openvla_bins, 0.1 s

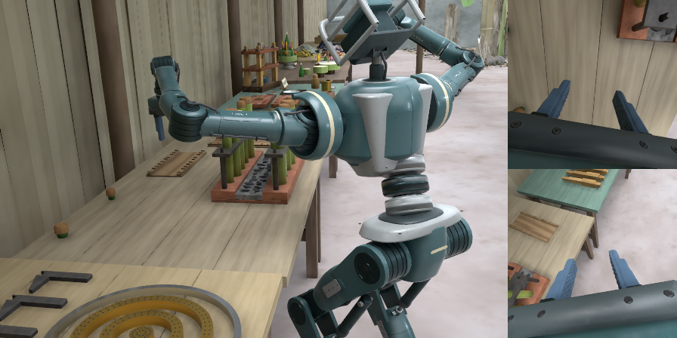R 452 -434 2025, -18 45 87, 93 -21 29, 50. L -242 -97 1581, 7 93 36, 93 6 -35, 66. Base. Camera 1350, -5 -95 -30

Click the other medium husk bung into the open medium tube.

128 128 128 128 128 128 117 116 137 123 119 137 134 153 128 128 128
